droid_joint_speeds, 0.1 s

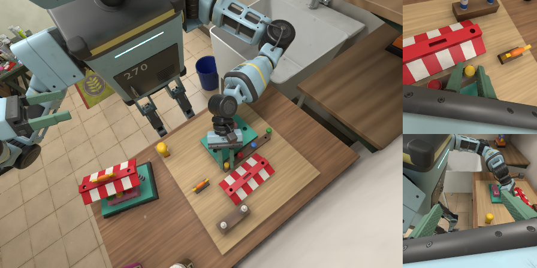R joints 44 58 25 130 -38 90 -39, 267 -259 351, -5 92 -38, 96 14 22, 110. L joints 94 32 -88 109 -140 60 56, 549 39 49, 58 -35 -74, -52 -85 0, 25. Torso joints 453. Base. Camera 710 -67 682, -44 14 -89, 53 84 -13

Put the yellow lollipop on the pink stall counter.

[0.00, 0.00, 0.00, 0.00, 0.00, 0.00, 0.00, 0.00, 0.00, 0.00, 0.00, 0.00, 0.00, 0.00, 0.00, 0.77, 0.000, 0.000, 0.000, 0.00]
